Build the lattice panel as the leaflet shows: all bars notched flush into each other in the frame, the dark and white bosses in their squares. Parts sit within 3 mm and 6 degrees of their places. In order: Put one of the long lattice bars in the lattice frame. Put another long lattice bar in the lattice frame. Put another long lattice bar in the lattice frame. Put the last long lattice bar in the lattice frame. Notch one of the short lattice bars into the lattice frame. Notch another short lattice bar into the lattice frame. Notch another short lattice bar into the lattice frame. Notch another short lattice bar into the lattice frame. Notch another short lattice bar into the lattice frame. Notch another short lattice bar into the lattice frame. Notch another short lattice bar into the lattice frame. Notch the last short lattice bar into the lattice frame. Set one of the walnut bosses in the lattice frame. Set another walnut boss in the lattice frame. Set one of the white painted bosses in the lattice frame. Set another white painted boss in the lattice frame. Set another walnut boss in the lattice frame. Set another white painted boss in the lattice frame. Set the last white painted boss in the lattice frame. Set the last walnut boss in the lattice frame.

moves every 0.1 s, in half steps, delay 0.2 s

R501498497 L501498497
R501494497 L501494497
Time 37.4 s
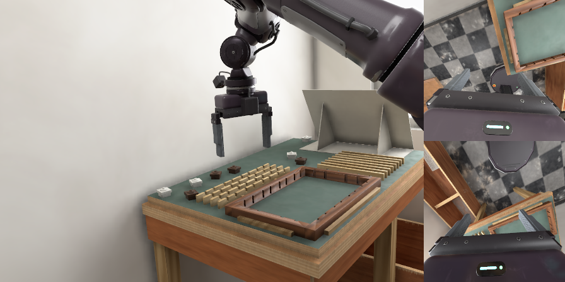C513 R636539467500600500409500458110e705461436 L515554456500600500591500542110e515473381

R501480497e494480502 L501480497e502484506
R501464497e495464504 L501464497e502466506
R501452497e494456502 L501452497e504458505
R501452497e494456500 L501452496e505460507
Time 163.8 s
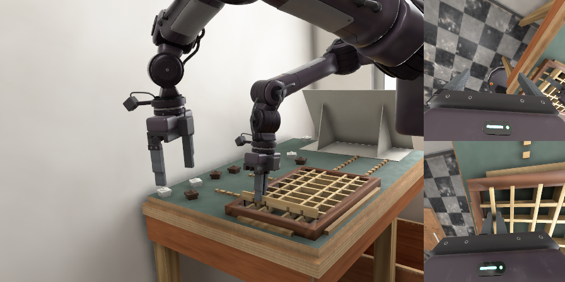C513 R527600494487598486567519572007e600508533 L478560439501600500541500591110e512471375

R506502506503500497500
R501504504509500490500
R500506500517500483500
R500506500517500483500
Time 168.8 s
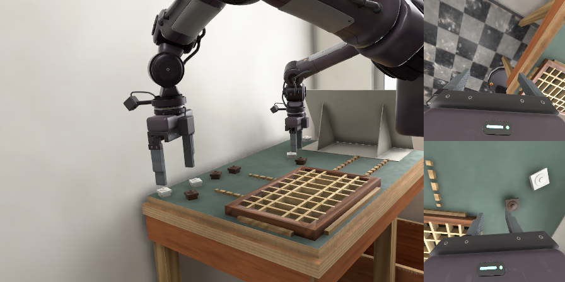C513 R576593595500600499552501585049e632494552 L478560439500600500541500591110e512471375

R517518524e473532489
R507506508503500501500e487514494
hold
hold
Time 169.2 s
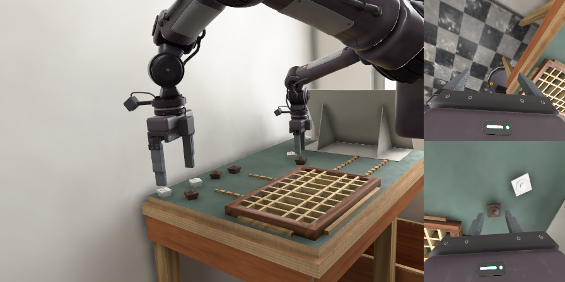C513 R581598605500600499550501587049e627502551 L478560439501600500541500591110e512472375

hold
hold
hold
R502498495
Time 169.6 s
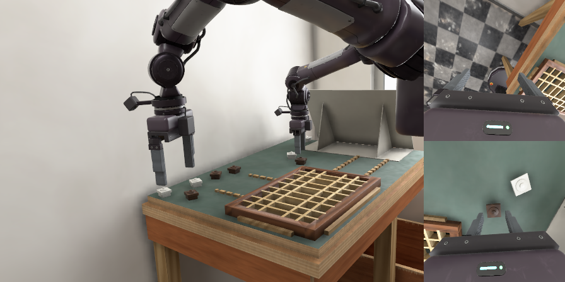C513 R581598605500600500550500587049e628502551 L478560439500600500541500591110e512471375

hold
hold
hold
R504518494
R506536494
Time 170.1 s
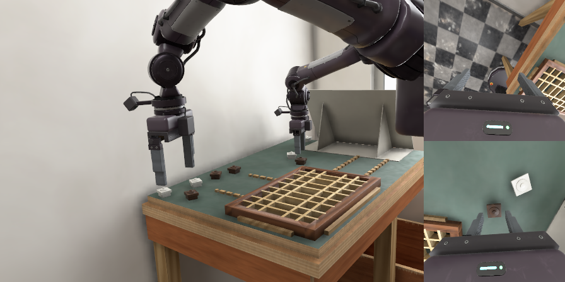C513 R581598605500600500550500587049e628501551 L478560439501600500541500591110e512471375

R506540494
R505532496
R503518497
hold
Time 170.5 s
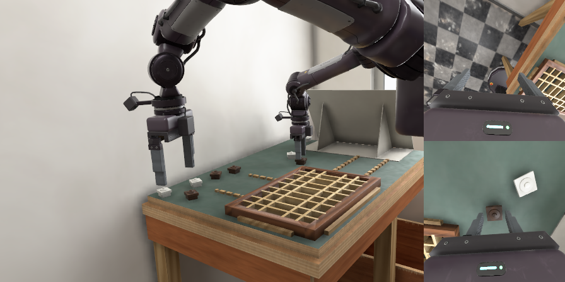C513 R581604604500600500550500587049e627505551 L478560439501600500541500591110e512471375

hold
R505496496500500500460
R505498496500502500460
R503498497500502500460
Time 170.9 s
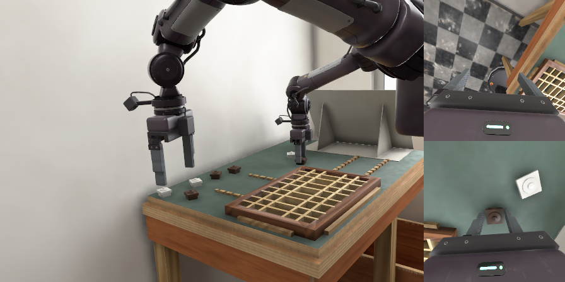C513 R581606604500600500550500587049e626507550 L478560439501600500541500591110e512471375

R503498497500500500460
R503498497500498500490
R503498497500500500490
R503496497500500500490
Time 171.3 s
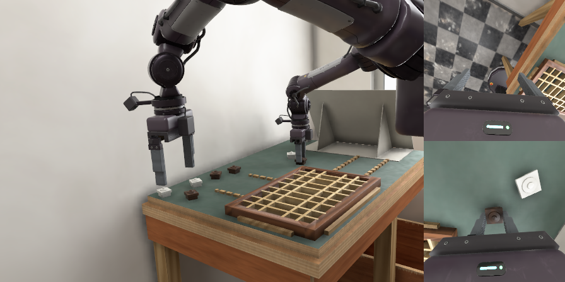C513 R581606604500600500551500586037e626507550 L478560439501600500541500591110e512471375

R505488496
R503476497
R503462497
R504450492
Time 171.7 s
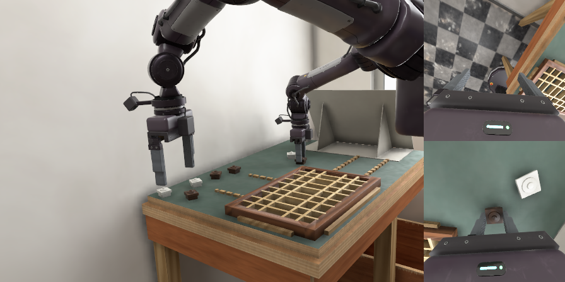C513 R581605604500600500550500587037e626506550 L478560439501600500541500591110e512471375

R502448471500504500500
R500450447500508500500
R499458420498510501500
R496470401498510501500
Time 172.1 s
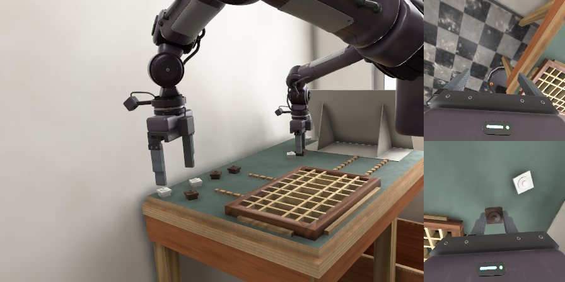C513 R581596602500600500551500586037e632499553 L478560439501600500541500591110e512471375

R493484392499510498500
R492494388499510498500
R492502390498510501500
R495508391498512501500
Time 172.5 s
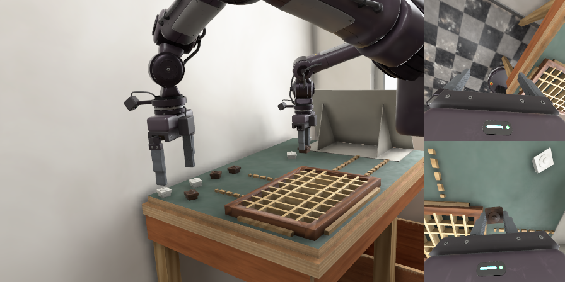C513 R580589582500600500558500582037e644494555 L478560439500600500541500591110e512471375

R496518395498512501500e496508499
R495528404500510500500
R496534431500508500500
R498534460498506501500
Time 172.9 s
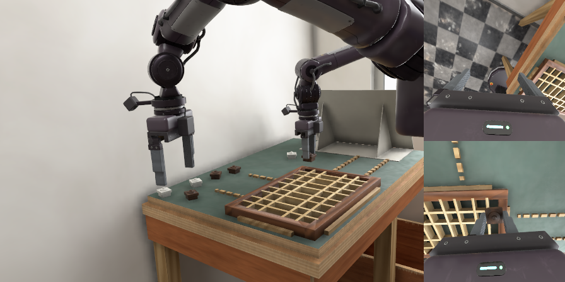C513 R578591558500600500565500576037e647495555 L478560439501600500541500591110e512472375

R500522483
hold
hold
hold
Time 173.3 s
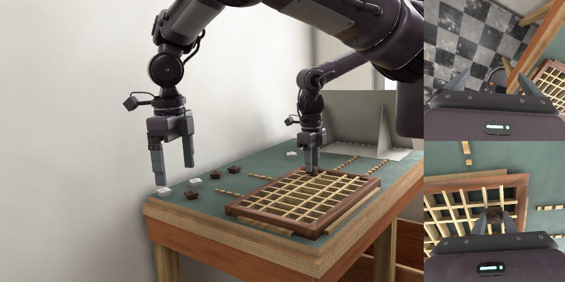C513 R577598548500600500568500573037e645499555 L478560439501600500541500591110e512472375

hold
hold
hold
R501498502
hold
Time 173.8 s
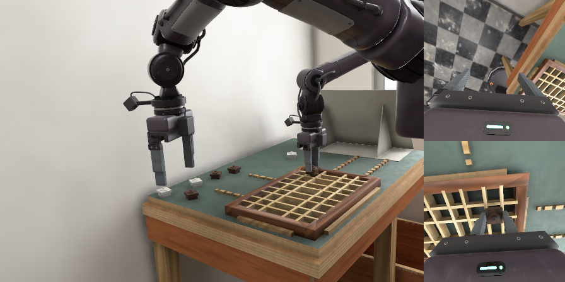C513 R577598548500600500568501573037e645499555 L478560439501600500541500591110e512472375

hold
hold
R504504499
R506508498
R506510498
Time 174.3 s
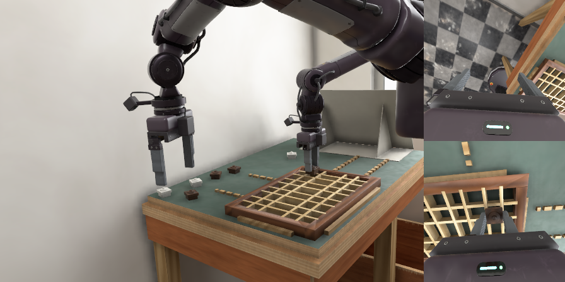C513 R577598548500600500568501573037e645499555 L478560439501600500541500591110e512472375

R504512499
R502516499
R502520499
R502510499
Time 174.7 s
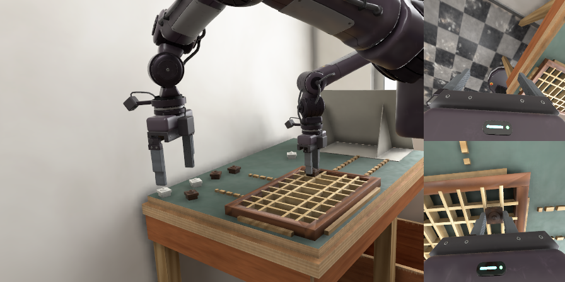C513 R578601548500600500568500573037e645500555 L478560439501600500541500591110e512472375

hold
hold
R502502499500500500512
hold
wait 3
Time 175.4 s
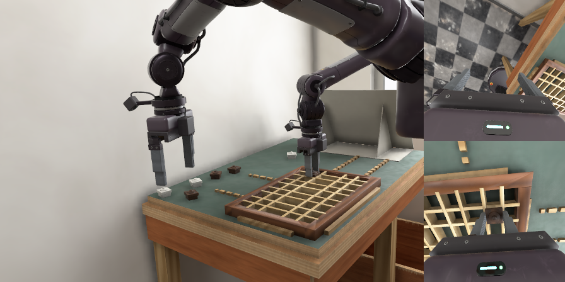C513 R577602548500600500568500573037e644501555 L478560439501600500541500591110e512472375

hold
R504486499
R504466499
R503452501
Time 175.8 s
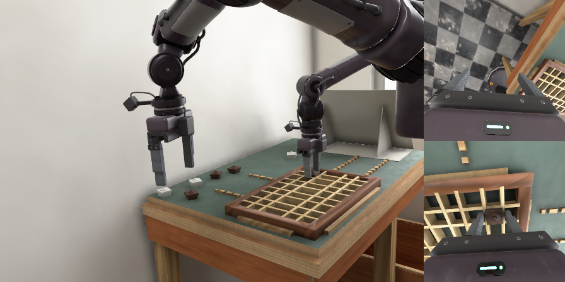C513 R577603548500600499568500573049e644501555 L478560439501600500541500591110e512472375

R499446503
R494444506e490464497
R489440510e485450495
R488446513
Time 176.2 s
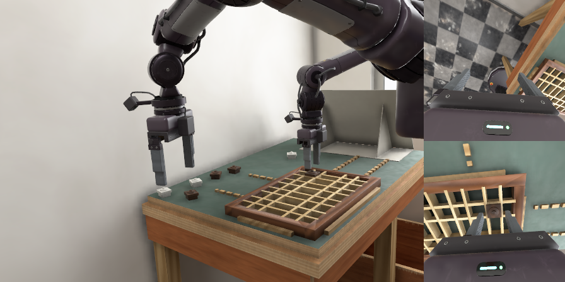C513 R577594548500600500568501573049e646497555 L478560439501600500541500591110e512472375

R491460512
R495474508e488482496
Re488486496
R502498499
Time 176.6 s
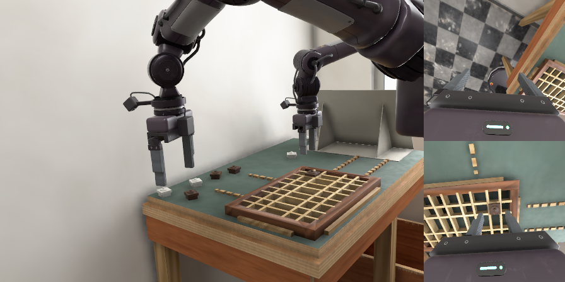C513 R574583551500600500568500573049e645489554 L478560439501600500541500591110e512471375

hold
hold
B502497503
B506489511
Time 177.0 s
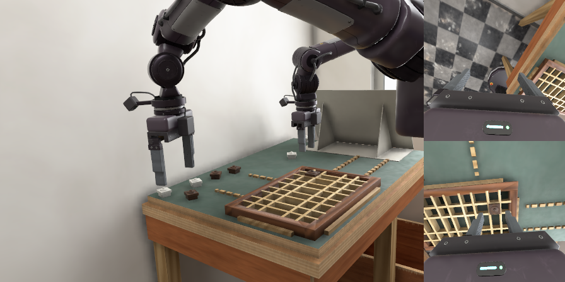C513 R574581551500600500568500573049e644487554 L478560439501600500541500591110e512471375

B513477524
B520466535
B526458544
B530452550
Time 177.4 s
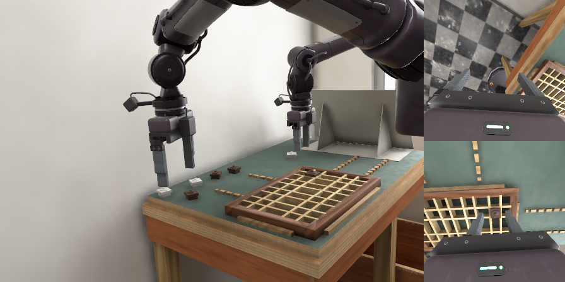C513 R569581555500600500564500577049e641488560 L479560438501600500536499593110e515471377

B532449553
B532450553
B530454550
B526459544
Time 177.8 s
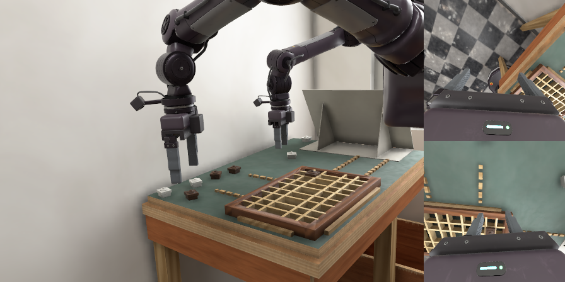C513 R554582571500600499552501586049e625488584 L483560441501600500522500598110e527471385

B520467535
B514477524
B507489512
hold
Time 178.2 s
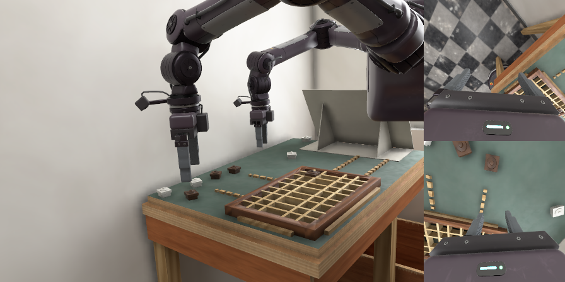C513 R540582581500600499540501592049e607487604 L485560443501600500509500600110e538471392

hold
hold
hold
hold
